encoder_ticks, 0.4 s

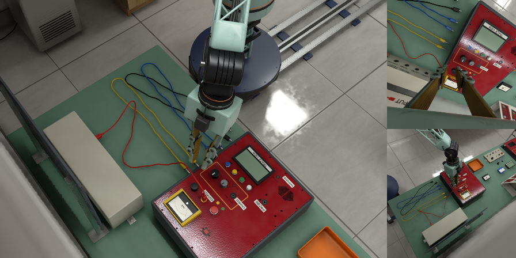R joints -42 48 78 -9 41 29, 795 640 201, 24 7 -97, -32 95 -1, 28. Torso joints 156. Base. Camera 1180 1069 1356, -32 -39 -87, -78 63 1
1571,2592,2935,1946,2518,2381,28,156,0,0,2048

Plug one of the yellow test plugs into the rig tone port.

1615,2621,2888,2051,2625,2032,28,156,0,0,2048
